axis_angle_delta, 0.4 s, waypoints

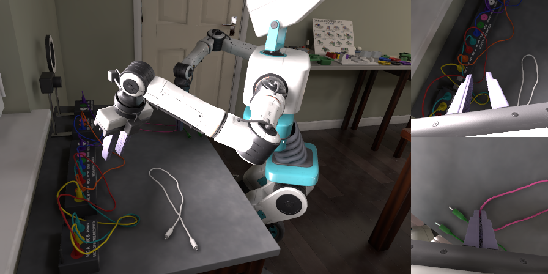R 413 28 749, 1 0 -100, 94 -35 1, 3. L 415 562 922, 38 -18 -91, -42 -91 0, 30. Base. Camera 22 1183 1370, 20 -86 -47, -96 -27 9

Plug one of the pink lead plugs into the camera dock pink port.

right position: 0.8 0.5 15.9; rotation: 0.42 -0.90 -0.06 13.0; gripper: 0.0
left position: 0.0 0.0 0.0
base: 0.0 0.0 0.0
